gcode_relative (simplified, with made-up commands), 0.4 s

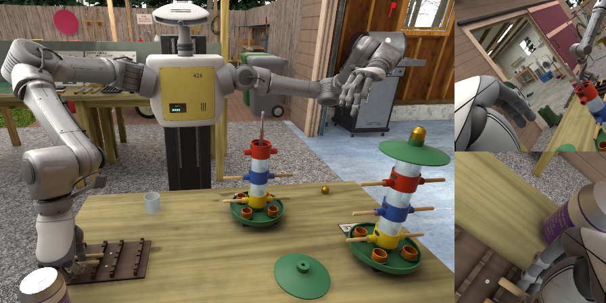R 731 -291 35, -40 3 -91, 91 -7 -40, 4, tips 17 40 134, 26 60 136, 7 60 135, -11 43 69. L 552 434 312, 29 -40 -87, -51 70 -50, 66, tips 12 -10 134, 25 -92 136, 7 -92 135, -11 -44 72. Base. Camera 1238 -66 513, -89 19 -41, 20 98 1

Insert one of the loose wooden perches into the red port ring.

T1 G91 G1 X-24.7 Y53.0 Z44.8 A-0.6 B-4.1 C0.0 S0.0
T1 M100 (thumb) -0.7 -1.3 0.5
T1 M100 (index) -0.9 -1.0 -0.3
T1 M100 (ring) 0.0 0.1 -4.3
T2 G91 G1 X-0.4 Y0.3 Z0.1 A0.0 B0.0 C0.0 S66.2
